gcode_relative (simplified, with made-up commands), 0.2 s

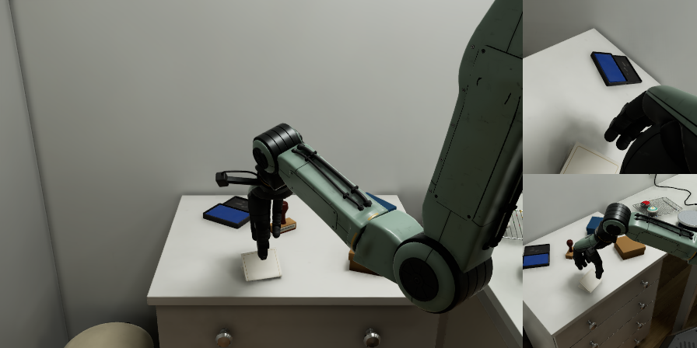R 582 -45 79, -6 6 -100, 82 -57 -8, 67, tips 19 13 148, 27 99 150, 5 99 150, -16 99 146. Camera -179 562 630, 72 -58 -38, -63 -78 -1

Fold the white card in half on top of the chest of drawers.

G91 G1 X-1.5 Y0.9 Z8.1 A-0.5 B-1.1 C0.0 S66.8
